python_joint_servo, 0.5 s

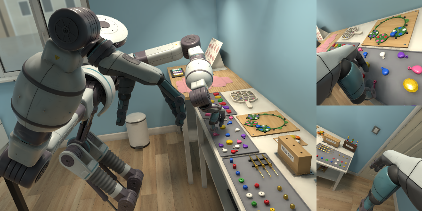R joints 16 82 65 97 87 -105 0, 475 -702 1300, 0 0 -100, 100 0 0, 119, tips 21 -14 152, 30 130 154, 6 130 155. L joints 129 16 -113 108 75 -100 152, 659 -9 890, 1 0 -100, -50 -87 -1, 13, tips 24 -34 133, 26 -82 135, 9 -54 93. Torso joints 410. Camera 611 -1231 1546, -19 91 -37, 98 15 -13
right.servo_j([0.287, 1.433, 1.128, 1.700, 1.514, -1.829, 0.005])
right.gripper.move(0.119)
right.move_thumb(0.021, -0.014, 0.152)
right.move_index(0.030, 0.130, 0.154)
right.move_middle(0.006, 0.130, 0.155)
left.servo_j([2.255, 0.273, -1.978, 1.881, 1.304, -1.750, 2.646])
left.gripper.move(0.013)
left.move_thumb(0.024, -0.034, 0.133)
left.move_index(0.026, -0.082, 0.135)
left.move_middle(0.009, -0.054, 0.093)
torso.move(0.410)

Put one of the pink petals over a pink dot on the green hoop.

right.servo_j([0.285, 1.430, 1.126, 1.702, 1.512, -1.827, 0.005])
left.servo_j([2.240, 0.273, -1.987, 1.928, 1.279, -1.739, 2.648])
left.gripper.move(0.014)
left.move_middle(0.009, -0.054, 0.092)
torso.move(0.412)
